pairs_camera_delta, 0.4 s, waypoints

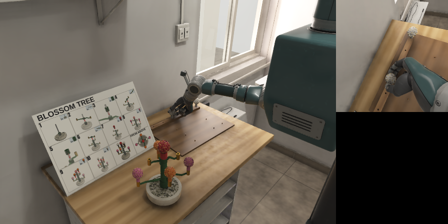R 23 -2 1287, -76 57 30, 47 17 86, 30, tips 15 25 124, 24 70 125, 6 69 125, -10 41 64, -21 39 58. Camera 703, 1 -87 -50

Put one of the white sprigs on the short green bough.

position x=+0 y=+0 z=+0 grip=-16 thumb thumb_x=+0 thumb_y=+4 thumb_z=-1 index index_x=+0 index_y=-4 index_z=+0 middle middle_x=+0 middle_y=-4 middle_z=+0 ring ring_x=+0 ring_y=+0 ring_z=-1 little little_x=+0 little_y=+0 little_z=-1
